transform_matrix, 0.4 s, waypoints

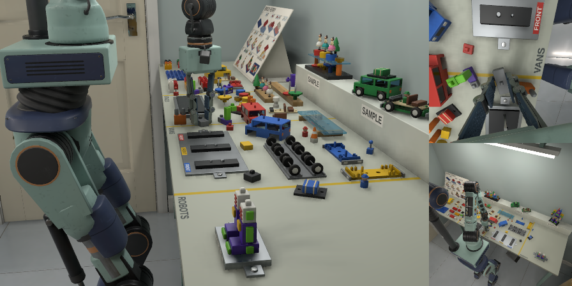R 312 84 23, 0 0 -100, -95 -30 0, 26. Base. Camera 183 -1118 349, 13 94 -32, 99 -14 -1
matrix: 0.302 -0.953 -0.003 0.312 -0.953 -0.302 0.000 0.084 -0.001 0.003 -1.000 0.023; gripper: 0.026
base: 0.000 0.000 0.000

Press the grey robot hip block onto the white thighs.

matrix: 0.302 -0.953 -0.003 0.312 -0.953 -0.302 0.002 0.083 -0.002 0.002 -1.000 0.056; gripper: 0.014
